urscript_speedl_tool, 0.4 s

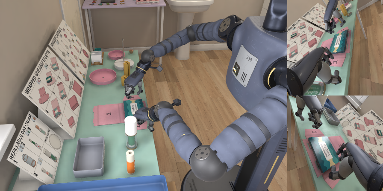R -51 730 1000, -5 100 -8, -70 -9 -71, 26, tips 16 18 106, 16 75 107, 6 43 75, -10 40 67, -21 39 60. L 3 749 807, -9 99 11, 64 14 -76, 27, tips 16 -18 107, 16 -76 108, 6 -44 74, -10 -40 66, -22 -39 60. Base. Camera 778, 0 58 81, 100 0 0

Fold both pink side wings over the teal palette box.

speedl(in_tool([-0.064, -0.057, 0.014, -0.05, 0.03, -0.52]), a=5) # right
rq_move(189) # right
set_thumb([0.000, 0.004, 0.001]) # right
set_index([0.000, -0.005, 0.000]) # right
set_middle([0.000, 0.002, 0.001]) # right
set_ring([0.000, 0.000, 0.000]) # right
set_little([0.000, 0.001, -0.003]) # right
speedl(in_tool([-0.008, -0.035, 0.032, -0.01, 0.01, 0.03]), a=5) # left
rq_move(199) # left
set_thumb([0.001, -0.007, -0.001]) # left
set_index([0.002, 0.014, -0.003]) # left
set_middle([0.000, 0.000, 0.000]) # left
set_ring([0.002, -0.001, -0.002]) # left
set_little([0.000, -0.003, -0.002]) # left
set_base([0.000, 0.000, 0.000])
